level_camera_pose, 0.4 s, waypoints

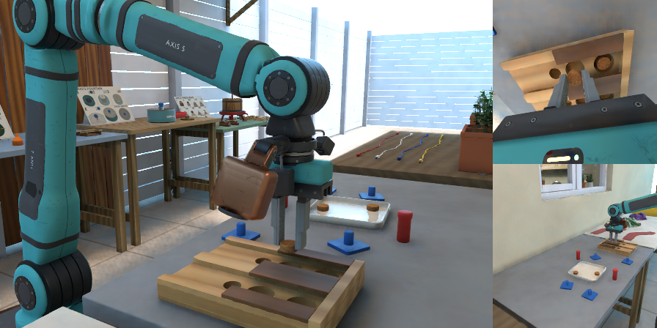R 66 232 598, 0 100 0, 87 0 -50, 25. Camera 304, 0 19 98, 100 0 0
R516558400500600500587500450025

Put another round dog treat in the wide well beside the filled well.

R516561399500600500586500450023
